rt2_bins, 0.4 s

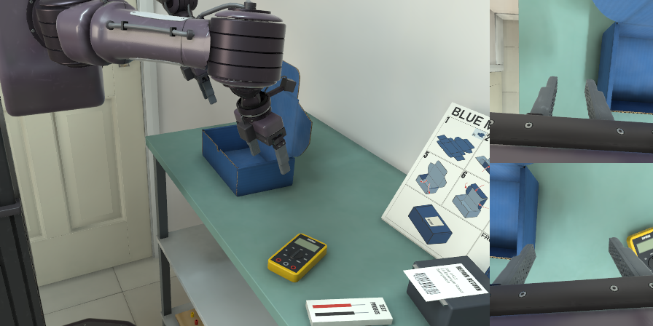R 448 -205 992, 33 3 -94, 14 -99 2, 95. L 474 192 996, 35 -2 -94, -4 -100 0, 35. Base. Camera -38 -1012 1470, 41 78 -46, 89 -45 4

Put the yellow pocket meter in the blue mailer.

0 102 49 120 126 145 164 35 128 127 128 128 128 128 173 128 128 128
